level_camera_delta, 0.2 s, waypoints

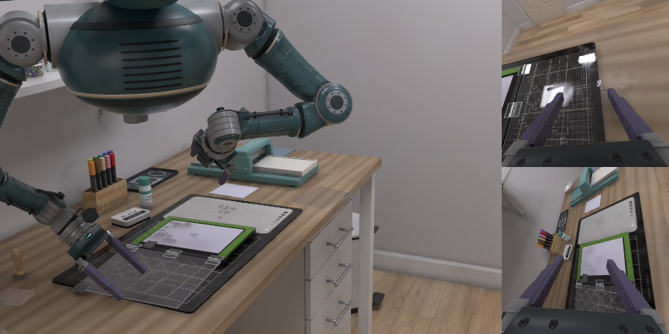R -109 423 1375, -21 57 79, 68 67 -30, 78. L -277 627 1231, 71 69 -15, -39 21 -90, 80. Camera 1410, -1 30 95, 100 3 0

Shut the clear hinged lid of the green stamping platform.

R500500500 L502505506500500500500
